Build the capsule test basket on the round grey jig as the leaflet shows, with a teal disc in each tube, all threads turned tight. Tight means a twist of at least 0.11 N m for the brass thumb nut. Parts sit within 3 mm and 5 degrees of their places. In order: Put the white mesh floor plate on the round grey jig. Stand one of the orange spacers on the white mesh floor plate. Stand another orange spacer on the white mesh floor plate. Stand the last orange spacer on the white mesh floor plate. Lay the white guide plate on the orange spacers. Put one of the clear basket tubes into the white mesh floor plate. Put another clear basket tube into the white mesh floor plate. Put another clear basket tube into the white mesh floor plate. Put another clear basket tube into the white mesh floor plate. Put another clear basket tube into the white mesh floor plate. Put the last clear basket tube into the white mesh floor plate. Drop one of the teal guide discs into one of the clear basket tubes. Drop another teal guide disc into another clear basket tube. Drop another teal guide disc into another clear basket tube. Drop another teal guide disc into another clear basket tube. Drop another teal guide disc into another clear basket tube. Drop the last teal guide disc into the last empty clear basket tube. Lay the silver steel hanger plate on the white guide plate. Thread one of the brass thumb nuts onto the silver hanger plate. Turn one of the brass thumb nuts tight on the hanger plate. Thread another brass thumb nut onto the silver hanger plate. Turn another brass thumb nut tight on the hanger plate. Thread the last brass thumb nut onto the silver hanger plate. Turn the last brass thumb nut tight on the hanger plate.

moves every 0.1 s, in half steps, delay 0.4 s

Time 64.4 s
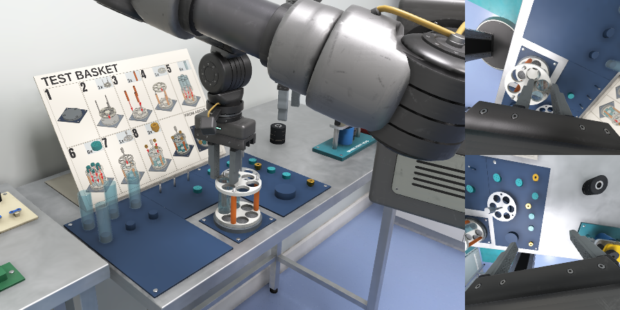C525 R534589508500600500537500593104e579500545 L496605450500600499415500553034e468508403

L442464513500482500500
L424478515500478500503
L411492517500474500500
L403506520500470500500e493510493
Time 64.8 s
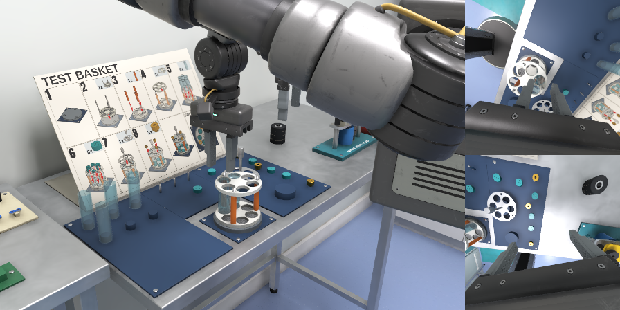C525 R534589508500600500537500593104e579500545 L493596450500600499413500549034e468503400

L403518520500470500500e496518503
L405526520502472500500e495528509
L405534520502470502500e496536516
L415534518502472502503e499536522
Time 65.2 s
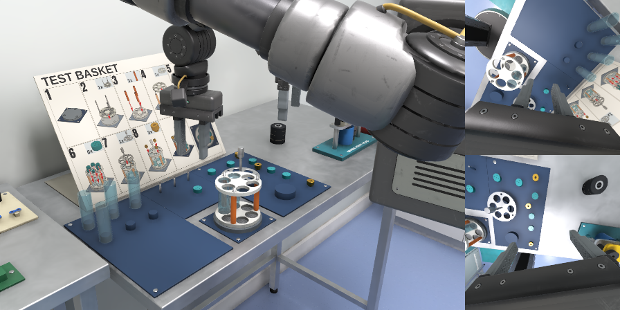C525 R534589508500600500537500593104e579500545 L476594454500600499405501532037e467503397

L430532515500478502500
L450524512500484502500
L467518508500488502500
L481512506
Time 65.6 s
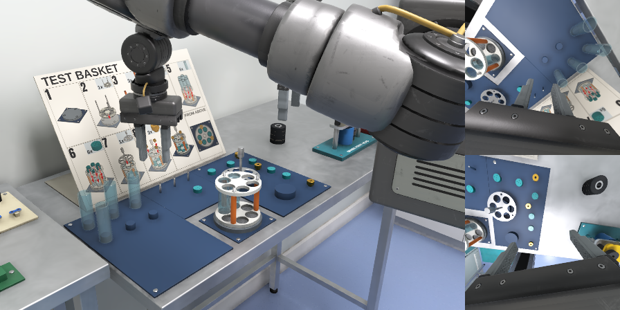C525 R534589508500600500537500593104e579500545 L459599457501600500401501515037e466507399

L492506501502498500500
L498500500
hold
hold
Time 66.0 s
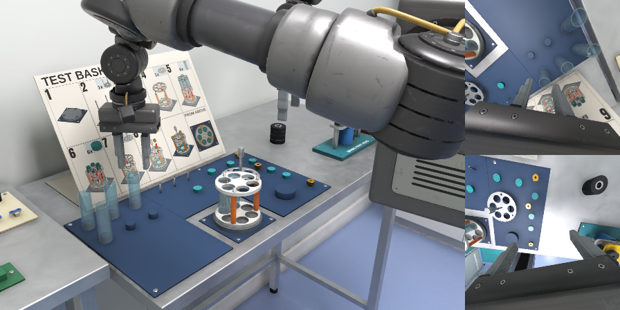C525 R534589508500600500537500593104e579500545 L449604459500600499400500504040e467514404

L500510502
L500522502
L500528500
L500522500
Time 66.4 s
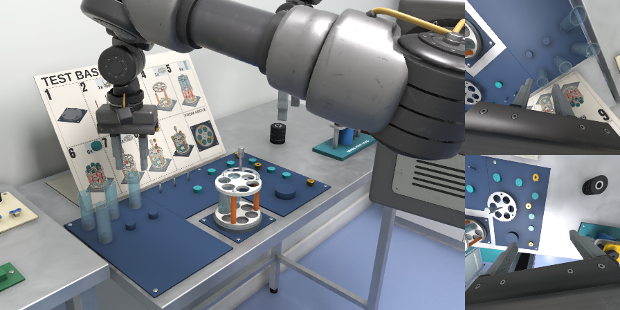C525 R534589508500600500537500593104e579500545 L449604459500600500400500504040e467514404

L500512500
hold
hold
L500500500500498500481
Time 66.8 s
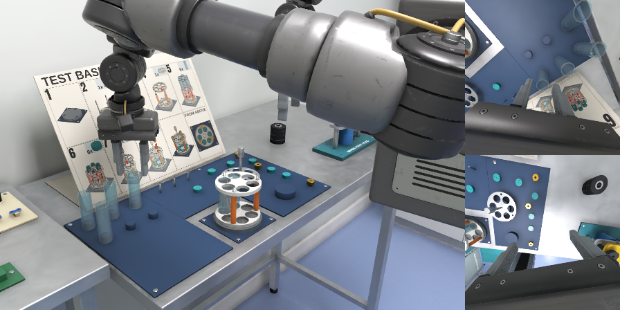C525 R534589508500600500537500593104e579500545 L449608460500600500400500504040e467516404

hold
hold
hold
hold
hold
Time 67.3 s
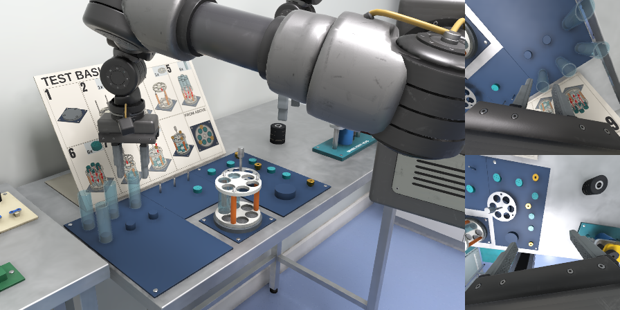C525 R534589508500600500537500593104e579500545 L449609460500600500400500503032e466517405

L500480498
L502460498
L513438496
L525428491
L542420485e503438472
L559420481e508426469
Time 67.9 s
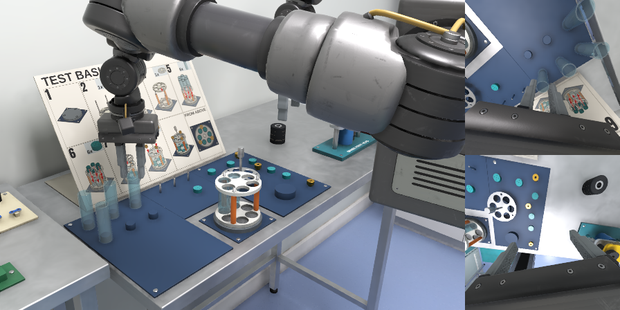C525 R534590508500600499537500593104e579500545 L449607460500600500400500503025e467515404

L578432473e510428467
L593446467e506442465
L603464464e502462468
L607478463e501474476
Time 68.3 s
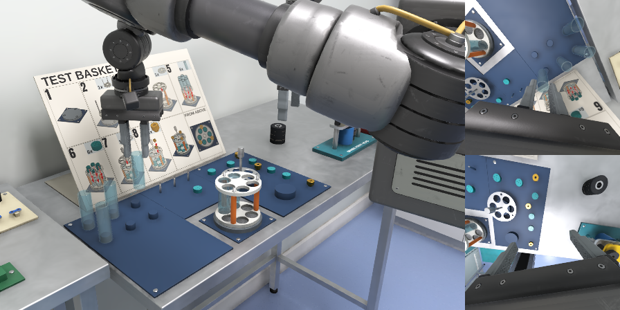C525 R534590508500600499537500593104e579500545 L455592458500600501400500503025e467503399

L609496463
L607508463
L591516469
L574518475
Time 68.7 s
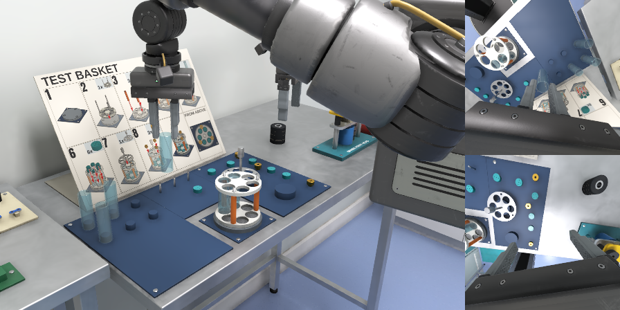C525 R534589508500600499537500593104e579500545 L473582452499600501400499503025e468494392

L552516484
L533514490
L517508494
hold
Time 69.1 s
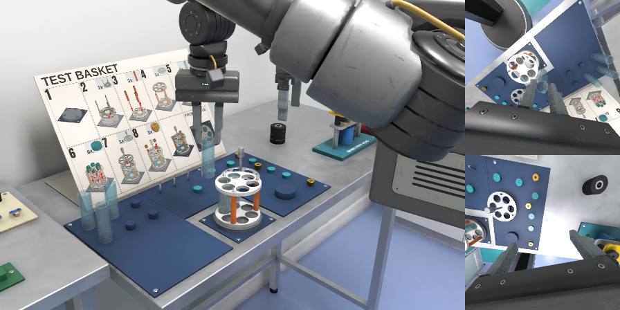C525 R534589508500600499537500593104e579500545 L491583445499600500400499503025e468494392

hold
hold
L500504500
L500508502
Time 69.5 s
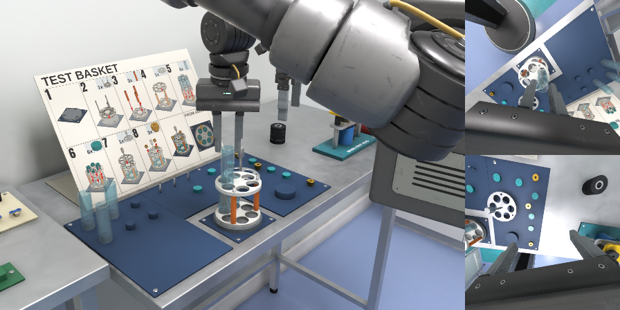C525 R534589508500600499537500593104e579500545 L499586443500600500400500503025e468495394

L500514502
L500520500
L500538500e497522512
L500554500e496534518
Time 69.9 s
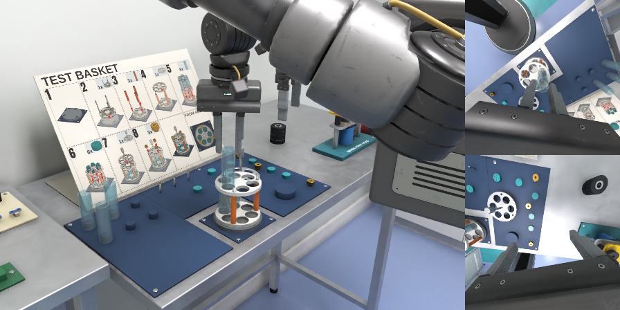C525 R534589508500600500537500593104e579500545 L499587443500600500400500503025e468496394

L500564500e494542519
L502564500
L500550498
L500532498
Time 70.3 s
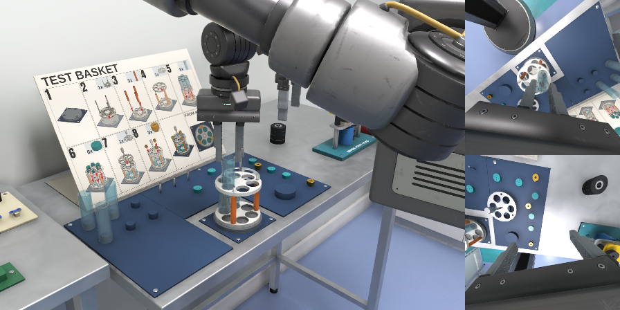C525 R534589508500600500537500593104e579500545 L498594443500600500400500503025e467500396

L500514498
hold
hold
L500498500500500500510
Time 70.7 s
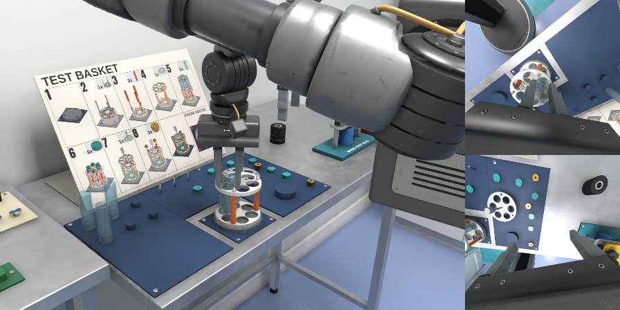C525 R534589508500600500537500593104e579500545 L498604443500600500400500503025e466507399

L500498500500500500509
L500500500
hold
L500498500
L498482500
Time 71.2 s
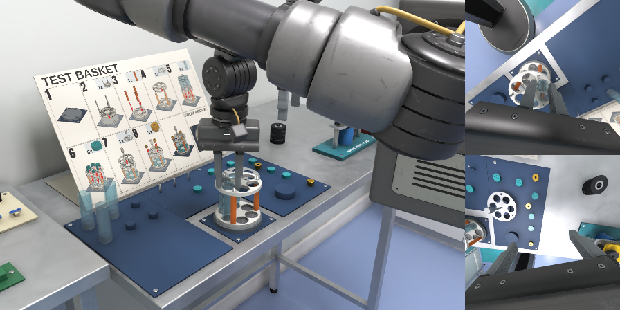C525 R534589508500600500537500593104e579500545 L499605443500600500400500503027e466509399

L492464499
L477454493
L459454489
L437462484
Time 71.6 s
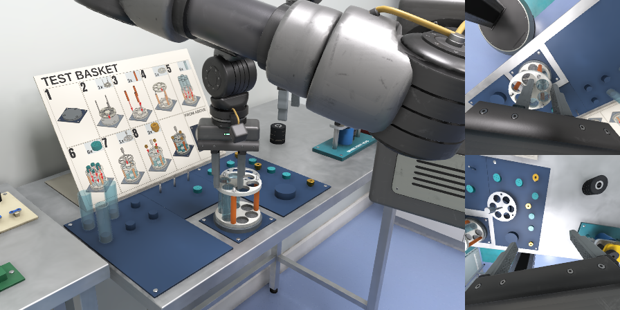C525 R534589508500600500537500593104e579500545 L498604443500600500400500503034e466508399

L418470480500500500503
L400488474
L389502472500500500504e481502441
L387516472e484510452
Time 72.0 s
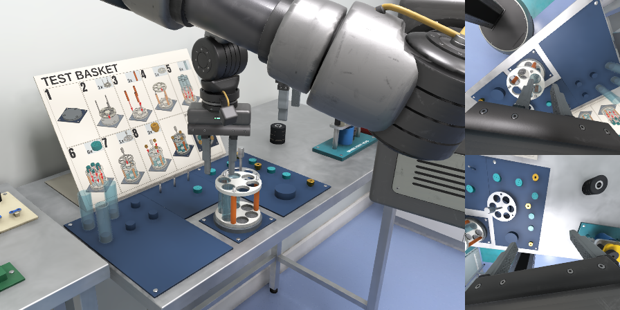C525 R534589508500600500537500593104e579500545 L491595441500600500400500503034e464502391

L387520472
L389528472
L393534473
L408534477
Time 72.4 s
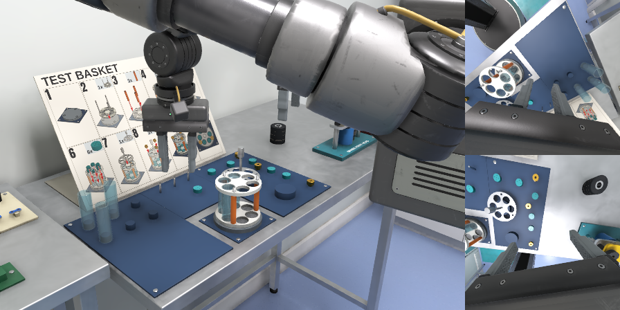C525 R534589508500600500537500593104e579500545 L473594437501600500400501503038e461502382

L428528483500500502503
L451520490
L469516492
L484508496
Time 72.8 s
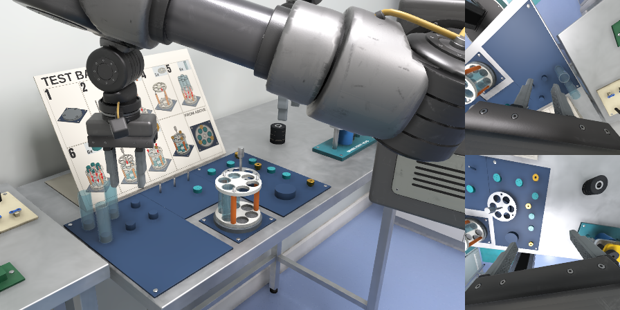C525 R534589508500600500537500593104e579500545 L451600431501600500400501503038e458506375

hold
hold
hold
hold
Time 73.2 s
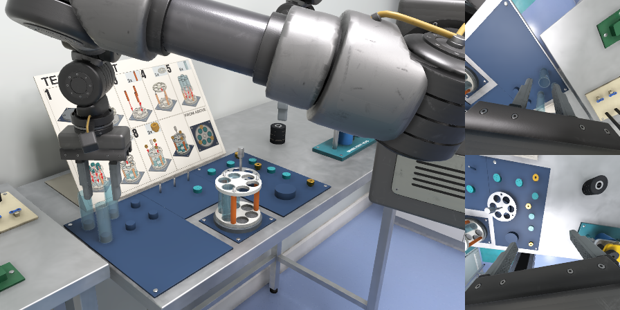C525 R534589508500600500537500593104e579500545 L441604428500600500400500503041e457510374

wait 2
L500510500
L500522502
L500526502
L500522500
L500512500
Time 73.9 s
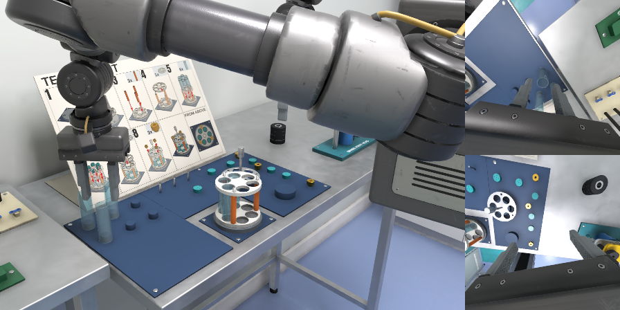C525 R534589508500600500537500593104e579500545 L441604428500600500400500503041e457511374

hold
L500500500
L500500498500500500480
hold
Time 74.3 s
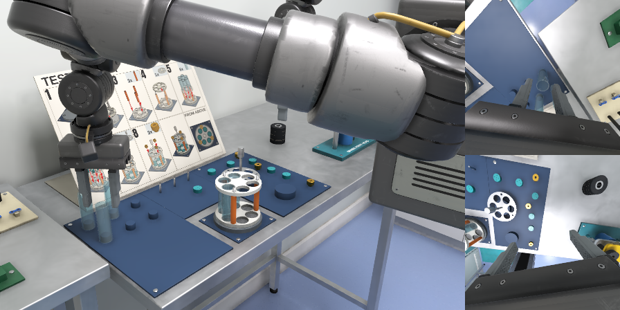C525 R534589508500600500537500593104e579500545 L441608429500600500400500503041e456513375

hold
hold
hold
hold
hold
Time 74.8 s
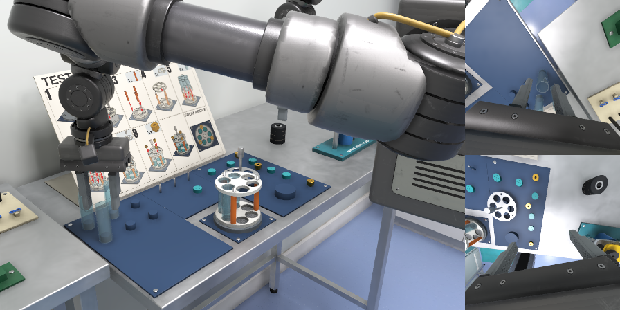C525 R534589508500600500537500593104e579500545 L441609429500600500400500503037e456514375

hold
L500480500e504482502
L500458500e506468497
L502432502e511454495
L504418500e513448494
L506400501500502500500
L514392502500504500500
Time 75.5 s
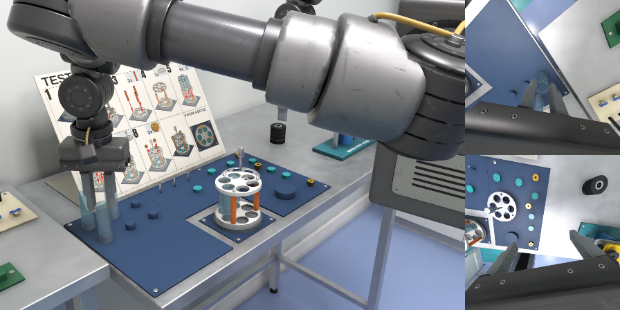C525 R534589508500600500537500593104e579500545 L441606429500600500400500503025e457511374

L530396506498506500500e527432495
L549408510498508500500e534424500
L571424513498512500500e536428500
L589438515500516498500
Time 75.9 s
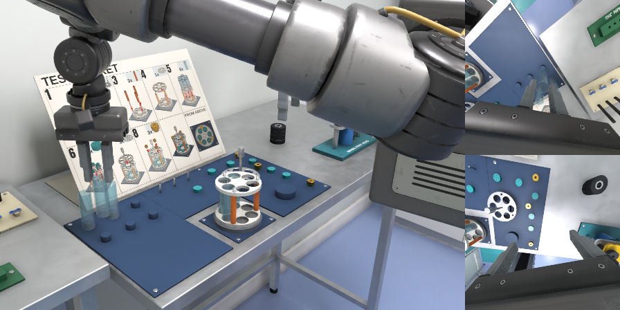C525 R534589508500600499537500593104e579500545 L441589429500600500400500504025e460499372

L602456519500518498500
L610470520500520498500
L616486522500520500500
L618498525500520498500e520482533
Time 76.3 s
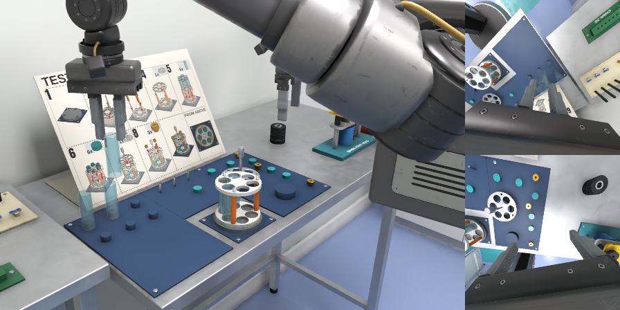C525 R534590508500600499537500593104e579500545 L452572431499600500401499511025e466486372

L616514524500520498500
L612530522500520498500
L600550519500520498500
L589566517500518498500
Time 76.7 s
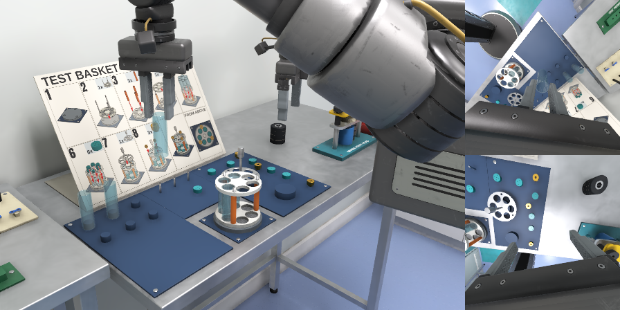C525 R534589508500600500537500593104e579500545 L471566434499600500403499522025e469482374

L567568512500516498500
L549560510500514500500
L532544506500510500500
L520532502500506500500
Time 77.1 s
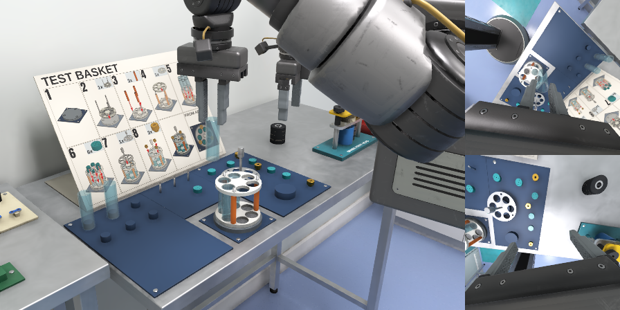C525 R534589508500600500537500593104e579500545 L496573439500600500407500537025e472484388

L508516499
L502506498
hold
hold
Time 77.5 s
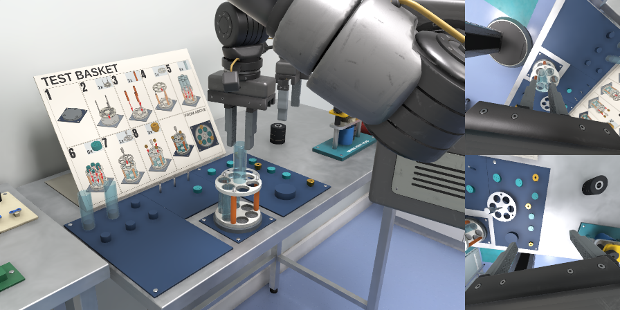C525 R534589508500600500537500593104e579500545 L504584441500600500410500545025e472489395

L500504500
L500508502
L500514502e499504506
L500520500e499508508
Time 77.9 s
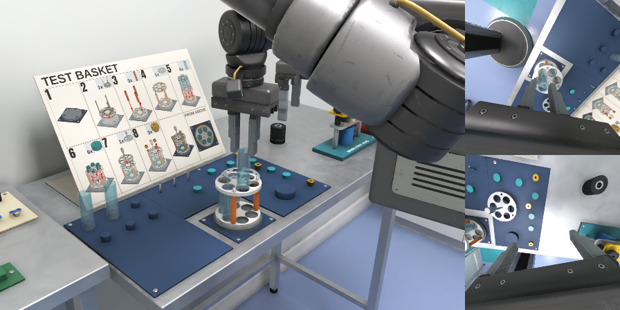C525 R534589508500600500537500593104e579500545 L505586441500600500411500545025e472490396

L500538500e494524513
L500554498e490540519
L500564500e489548523
L500564500
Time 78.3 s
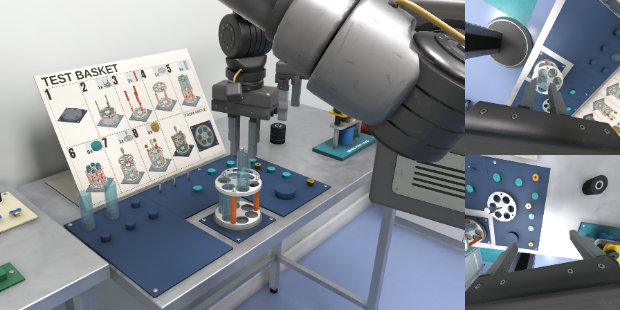C525 R534589508500600500537500593104e579500545 L505588441500600500411500545025e472492398

L500550500
L500532500
L500514500
hold
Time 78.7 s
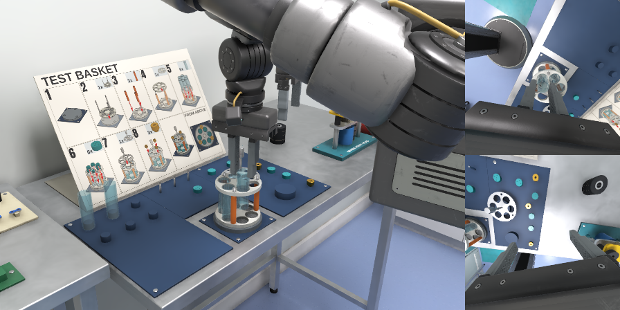C525 R534589508500600500537500593104e579500545 L506600441500600499411500545025e470501402

hold
L500500500500500500510
L500500500500500500509
hold
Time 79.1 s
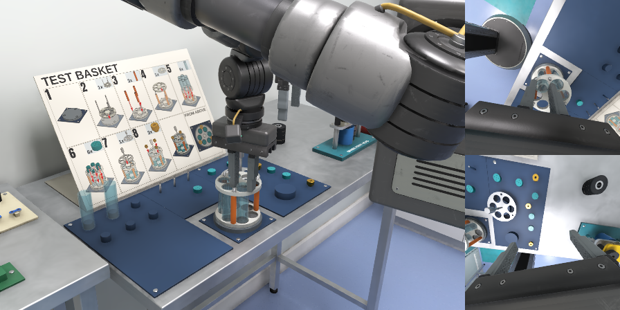C525 R534589508500600500537500593104e579500545 L505605441500600500411500545025e469504403

hold
L500496498
L498482500
L494468501
L479460503
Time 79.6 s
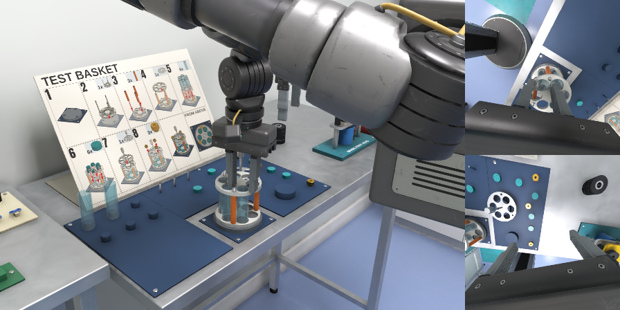C525 R534589508500600500537500593104e579500545 L505605441500600500411500545034e469504403

L461460503
L439464507
L420474508500500500503
L406488512e486492464
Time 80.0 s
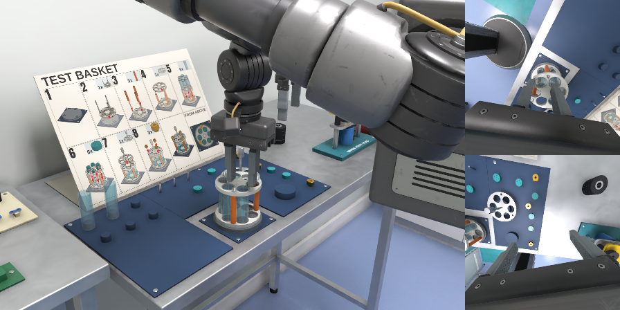C525 R534589508500600500537500593104e579500545 L504600442500600500411500545034e469501401

L398500513e486502470
L391508515e487510478
L390512513e488516486
L390516513e491518495
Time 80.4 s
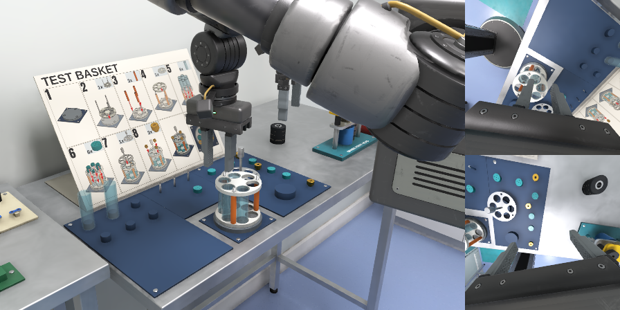C525 R534589508500600500537500593104e579500545 L492594443500600500411500545036e467498395

L390518513e493522505
L393522515500500500503e496526514
L398526513e499530522
L412526513502500502500
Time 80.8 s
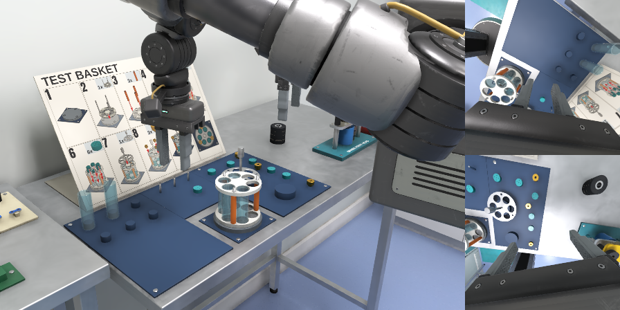C525 R534589508500600500537500593104e579500545 L467596446500600500411501545037e464500390

L430524509
L451518508e498530516
L469512504e497528512
L486506502e497518506
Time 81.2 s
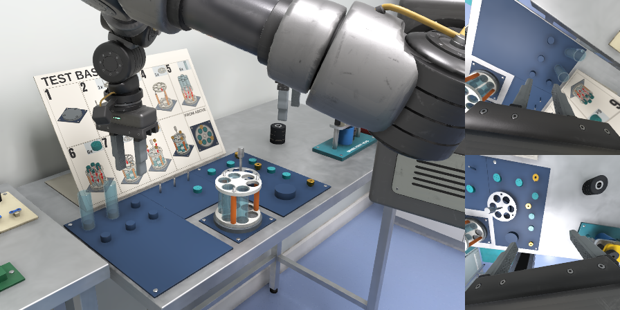C525 R534590508500600500537500593104e579500545 L447601448501600500411501545040e464506394

hold
hold
hold
hold
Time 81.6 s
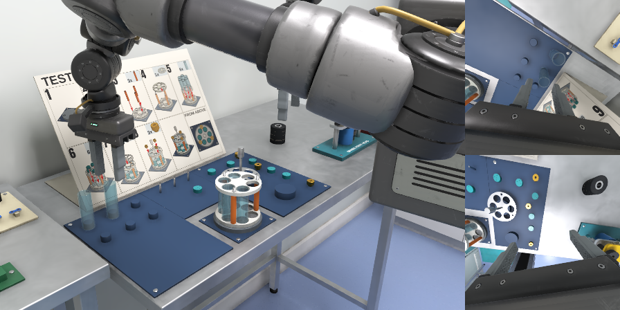C525 R534589508500600500537500593104e579500545 L439604449500600500411500545040e464510396

L500510500
L500522502
L500528502
L500522500
L500512500
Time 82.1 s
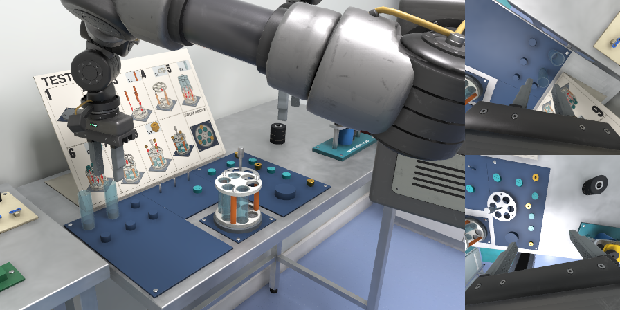C525 R534589508500600500537500593104e579500545 L439604449500600500411500545040e463512396

hold
L500500500
L500500500500500500481
hold
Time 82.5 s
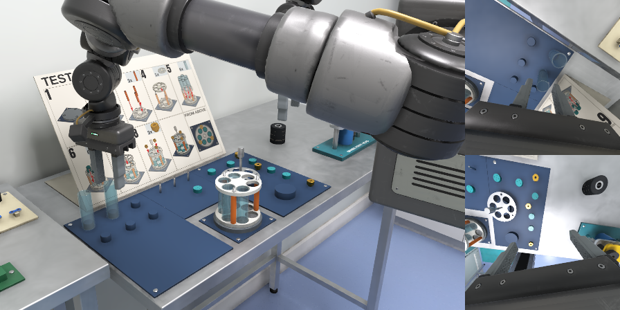C525 R534589508500600500537500593104e579500545 L439609450500600500411500545040e463515397

hold
hold
hold
hold
hold
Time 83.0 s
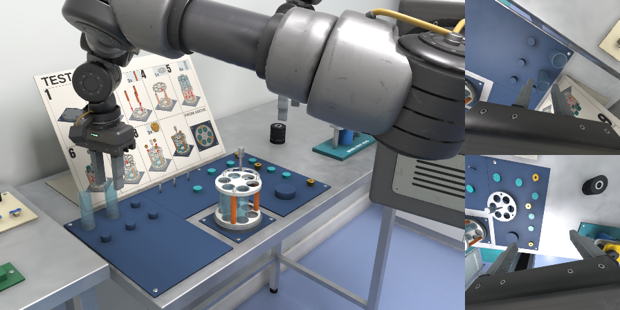C525 R534589508500600500537500593104e579500545 L439609450500600500411500545029e463515397

hold
L500482500
L502462498
L508442499
L520432498
L538424499
L555426497
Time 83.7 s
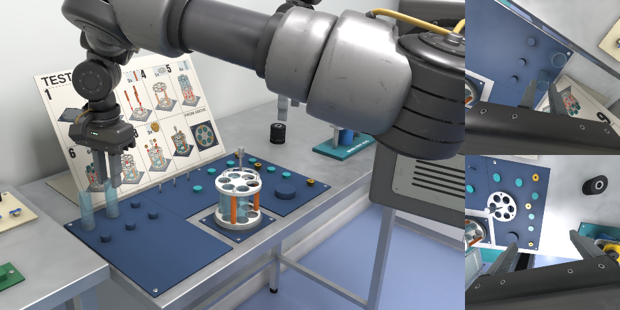C525 R534589508500600500537500593104e579500545 L439607450500600500411500545025e463514397

L575436495e511446479
L589452495
L599466494
L605476495
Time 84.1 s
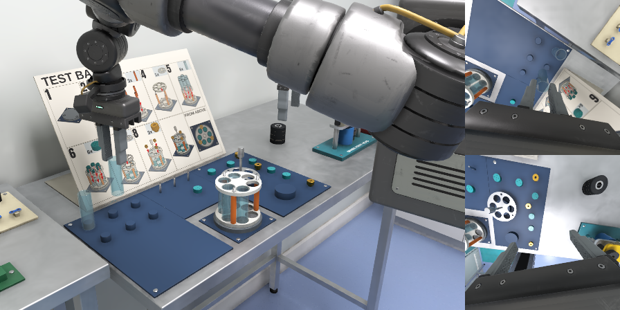C525 R534589508500600499537500593104e579500545 L444593449500600501411499545025e464506394

L609484495
L611492496e511484509
L614496494
L614500494
